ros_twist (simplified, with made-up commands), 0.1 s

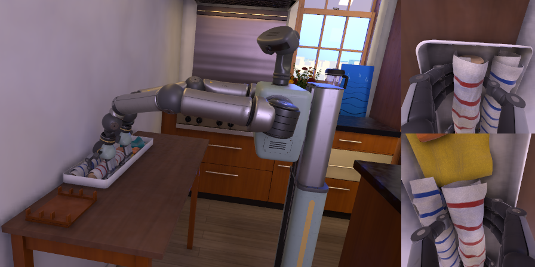R 749 -67 34, 25 0 -97, -97 1 -25, 51, tips 0 -35 145, 23 33 147, 0 34 147, -23 34 147. L 748 113 32, 25 0 -97, 97 -1 25, 51, tips 0 35 145, 23 -34 147, 0 -34 147, -23 -33 147. Base. Camera 214 1160 545, 11 -96 -27, -99 -14 8

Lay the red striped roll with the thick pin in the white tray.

right_twist: {linear: {x: 0.000, y: 0.000, z: 0.000}, angular: {x: 0.00, y: 0.00, z: 0.00}}
right_gripper: {position: 0.051}
right_thumb: {thumb_x: 0.000, thumb_y: 0.000, thumb_z: 0.000}
right_index: {index_x: 0.000, index_y: 0.000, index_z: 0.000}
right_middle: {middle_x: 0.000, middle_y: 0.000, middle_z: 0.000}
right_ring: {ring_x: 0.000, ring_y: -0.018, ring_z: 0.001}
left_twist: {linear: {x: 0.000, y: 0.000, z: 0.000}, angular: {x: 0.00, y: 0.00, z: 0.00}}
left_gripper: {position: 0.050}
left_thumb: {thumb_x: 0.000, thumb_y: -0.015, thumb_z: 0.001}
left_index: {index_x: 0.000, index_y: 0.000, index_z: 0.000}
left_middle: {middle_x: 0.000, middle_y: 0.010, middle_z: -0.001}
left_ring: {ring_x: 0.000, ring_y: 0.000, ring_z: 0.000}
cmd_vel: {linear: {x: 0.000, y: 0.000}, angular: {z: 0.00}}
